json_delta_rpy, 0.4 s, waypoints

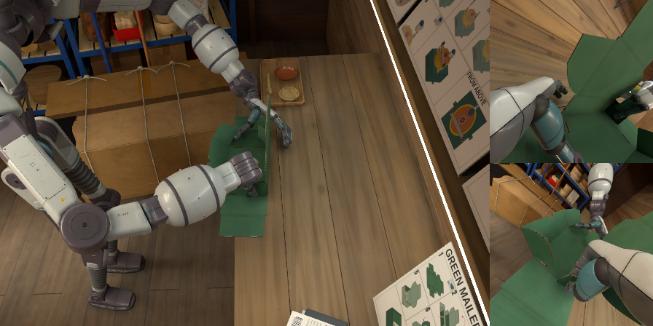R 710 -131 38, 19 1 -98, -9 100 -1, 0, tips 21 48 152, 25 64 155, 9 56 77. L 721 99 31, -16 -86 -49, -98 18 0, 119, tips 22 32 141, 30 -148 142, 6 -148 143. Base. Camera 826 -1171 1278, -9 68 -73, 100 8 -5

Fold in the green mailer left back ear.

{"right": {"position": {"x": 2.0, "y": -0.6, "z": -16.7}, "rotation": {"roll": -0.2, "pitch": 1.0, "yaw": 0.0}, "thumb": {"thumb_x": 4.5, "thumb_y": 31.5, "thumb_z": -14.3}, "index": {"index_x": 6.9, "index_y": -32.1, "index_z": -16.7}, "middle": {"middle_x": -0.1, "middle_y": -0.7, "middle_z": 1.9}}, "left": {"position": {"x": 2.5, "y": -0.1, "z": -0.9}, "rotation": {"roll": 0.0, "pitch": 0.1, "yaw": 0.0}, "thumb": {"thumb_x": 0.5, "thumb_y": -0.8, "thumb_z": -0.2}, "index": {"index_x": -0.1, "index_y": -0.3, "index_z": -0.1}}, "base": {"forward": 0.2, "left": 0.0, "turn_left": 0.0}}
